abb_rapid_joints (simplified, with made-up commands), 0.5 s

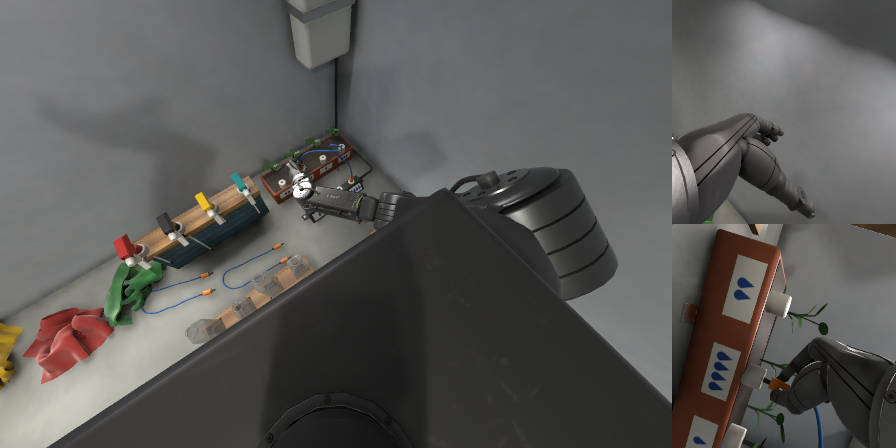R joints 24 16 -48 58 -59 -42 36, 617 -227 117, 54 -73 -42, 82 56 9, 2, tips 12 26 104, 14 45 106, 6 38 53, -9 36 47, -18 35 43. L joints 47 95 -7 143 61 -67 139, 434 282 710, 77 -56 -31, -60 -80 -3, 81, tips 13 10 103, 18 -89 104, 3 -89 105, -11 -90 102, -24 -88 86. Torso joints 917. Base. Head -34 66. Camera 101 -32 784, 34 -23 -91, -56 -83 0
T_ROB_R: MoveAbsJ [24.1,16.2,-47.6,58.3,-59.2,-42.0,35.6], v10, fine, tool0;
T_ROB_R: g_MoveTo 2.3;
T_ROB_R: Set_thumb [11.7,26.4,103.8];
T_ROB_R: Set_index [13.7,44.9,106.0];
T_ROB_R: Set_middle [5.5,37.7,53.1];
T_ROB_R: Set_ring [-8.9,35.9,47.1];
T_ROB_R: Set_little [-18.4,35.1,42.5];
T_ROB_L: MoveAbsJ [47.3,95.4,-6.9,143.2,60.7,-66.8,139.1], v10, fine, tool0;
T_ROB_L: g_MoveTo 80.6;
T_ROB_L: Set_thumb [12.6,10.3,103.3];
T_ROB_L: Set_index [17.7,-89.0,104.3];
T_ROB_L: Set_middle [3.3,-89.5,105.3];
T_ROB_L: Set_ring [-10.6,-90.1,102.1];
T_ROB_L: Set_little [-23.7,-87.9,85.7];
Set_torso [916.8];
Set_base [0.0,0.0,0.0];
Set_head [-34.0,65.8];

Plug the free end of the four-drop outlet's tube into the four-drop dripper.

T_ROB_R: MoveAbsJ [24.5,15.5,-47.9,56.0,-60.6,-41.4,37.7], v20, fine, tool0;
T_ROB_R: g_MoveTo 0.0;
T_ROB_R: Set_thumb [16.6,55.8,90.0];
T_ROB_R: Set_index [20.1,15.5,89.5];
T_ROB_R: Set_ring [-8.7,35.8,46.9];
T_ROB_R: Set_little [-18.0,35.1,42.5];
T_ROB_L: MoveAbsJ [46.3,94.2,-5.4,143.1,60.5,-67.9,138.5], v20, fine, tool0;
